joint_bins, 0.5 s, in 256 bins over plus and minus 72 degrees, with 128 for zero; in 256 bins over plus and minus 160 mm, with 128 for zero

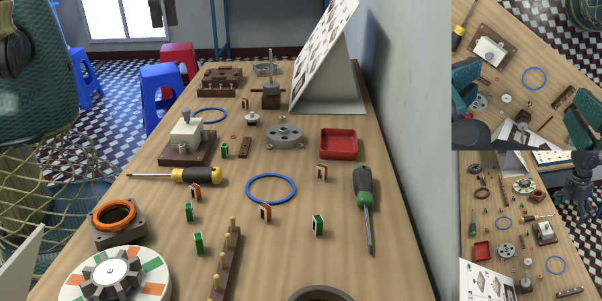R joints 169 -1 -34 110 8 -62 -37, 552 -490 265, 0 0 -100, 0 100 0, 112. Torso joints 412. Camera 562 -1341 423, 10 86 -51, 98 -16 -8

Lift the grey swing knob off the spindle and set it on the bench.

109 125 108 124 148 132 118 255 128
